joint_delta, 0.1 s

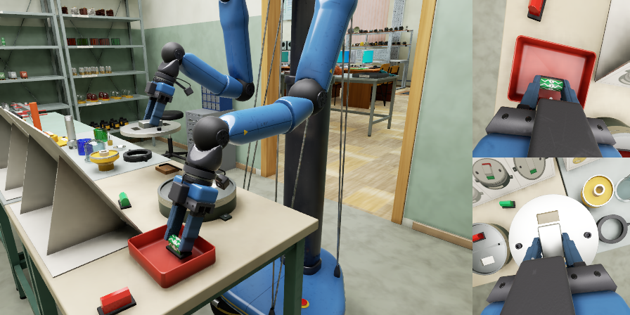R joints 6 -16 137 -2 -96 4, 402 -257 187, 42 -8 -91, -19 -98 0, 44. L joints -4 16 73 0 -65 0, 629 179 35, 42 -3 -91, -6 -100 0, 43. Torso joints 731. Base. Camera 961 671 399, -68 -66 -31, -69 72 -2

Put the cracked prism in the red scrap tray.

R499499505499498501491 L501501491500507499517 B500500500
